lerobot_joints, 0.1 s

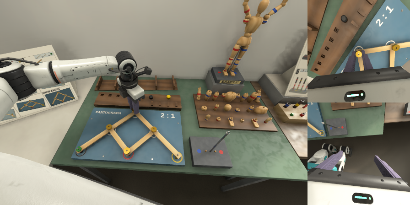R joints 101 85 -70 132 -67 112 -128, 280 -342 300, 0 0 -100, 0 -100 0, 128. L joints 72 43 -84 94 -103 85 17, 483 217 63, 0 0 -100, -56 -83 0, 24. Torso joints 340. Base. Head 16 50. Camera 144 21 565, 62 18 -76, 28 -96 0
{"right_j1.pos": 100.8, "right_j2.pos": 84.6, "right_j3.pos": -69.8, "right_j4.pos": 132.0, "right_j5.pos": -67.3, "right_j6.pos": 111.8, "right_j7.pos": -128.0, "right_grip.pos": 100, "left_j1.pos": 72.4, "left_j2.pos": 42.7, "left_j3.pos": -84.0, "left_j4.pos": 93.7, "left_j5.pos": -103.2, "left_j6.pos": 85.0, "left_j7.pos": 17.1, "left_grip.pos": 18, "t1.pos": 339.9, "forward.pos": 0.0, "left.pos": 0.0, "turn_left.pos": 0.0, "pan.pos": 16.1, "tilt.pos": 49.8}

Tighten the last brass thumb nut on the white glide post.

{"right_j1.pos": 100.8, "right_j2.pos": 84.6, "right_j3.pos": -69.8, "right_j4.pos": 132.0, "right_j5.pos": -67.4, "right_j6.pos": 111.8, "right_j7.pos": -128.0, "right_grip.pos": 100, "left_j1.pos": 72.8, "left_j2.pos": 42.7, "left_j3.pos": -84.6, "left_j4.pos": 93.7, "left_j5.pos": -103.0, "left_j6.pos": 84.7, "left_j7.pos": 6.2, "left_grip.pos": 0, "t1.pos": 339.9, "forward.pos": 0.2, "left.pos": 0.0, "turn_left.pos": 0.0, "pan.pos": 16.1, "tilt.pos": 49.7}
